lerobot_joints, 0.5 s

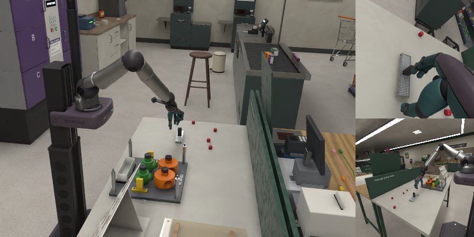R joints 21 57 46 106 -17 12 -52, 487 214 119, 0 -1 -100, 31 95 -1, 60, tips 15 9 125, 24 84 126, 6 84 126, -10 40 66, -22 39 60. Torso joints 829. Base. Camera 724 -1582 964, -11 91 -40, 99 13 4
{"j1.pos": 21.4, "j2.pos": 56.9, "j3.pos": 46.4, "j4.pos": 106.1, "j5.pos": -17.4, "j6.pos": 12.3, "j7.pos": -52.3, "grip.pos": 62, "thumb_x.pos": 14.9, "thumb_y.pos": 9.4, "thumb_z.pos": 124.7, "index_x.pos": 23.7, "index_y.pos": 84.0, "index_z.pos": 125.5, "middle_x.pos": 6.3, "middle_y.pos": 84.0, "middle_z.pos": 125.6, "ring_x.pos": -9.8, "ring_y.pos": 40.4, "ring_z.pos": 65.7, "little_x.pos": -21.6, "little_y.pos": 38.7, "little_z.pos": 59.6, "t1.pos": 828.5, "forward.pos": 0.0, "left.pos": 0.0, "turn_left.pos": 0.0}

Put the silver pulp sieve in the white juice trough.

{"j1.pos": 12.7, "j2.pos": 71.2, "j3.pos": 51.9, "j4.pos": 85.4, "j5.pos": -22.3, "j6.pos": 31.3, "j7.pos": -66.2, "grip.pos": 62, "thumb_x.pos": 15.0, "thumb_y.pos": 9.2, "thumb_z.pos": 124.7, "index_x.pos": 23.6, "index_y.pos": 84.6, "index_z.pos": 125.5, "middle_x.pos": 6.3, "middle_y.pos": 84.7, "middle_z.pos": 125.6, "ring_x.pos": -9.9, "ring_y.pos": 40.4, "ring_z.pos": 65.4, "little_x.pos": -21.4, "little_y.pos": 38.7, "little_z.pos": 59.7, "t1.pos": 828.7, "forward.pos": -0.1, "left.pos": 0.0, "turn_left.pos": 0.0}
